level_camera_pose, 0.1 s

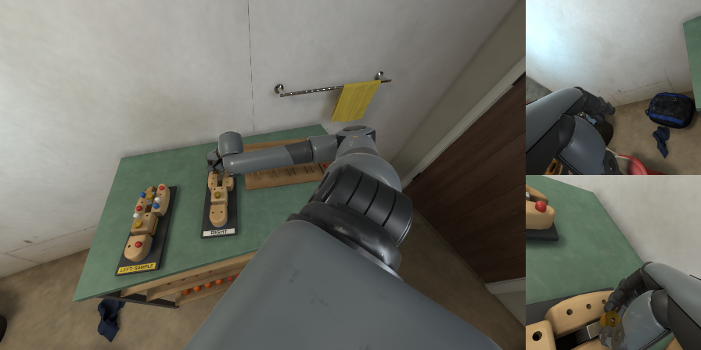R -183 553 479, 1 100 -1, -72 2 70, 16, tips 17 30 123, 25 63 125, 6 62 125, -13 42 57. L -559 272 -204, 0 100 0, 79 0 -61, 96, tips 17 13 122, 29 -106 123, 6 -107 125, -18 -107 121. Base. Head -52 50. Camera 628, 0 77 64, 100 0 0
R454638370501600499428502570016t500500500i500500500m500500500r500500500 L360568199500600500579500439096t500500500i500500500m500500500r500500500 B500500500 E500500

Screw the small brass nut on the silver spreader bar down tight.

R454638370501600499465501594001t502513496i499492498m500493497
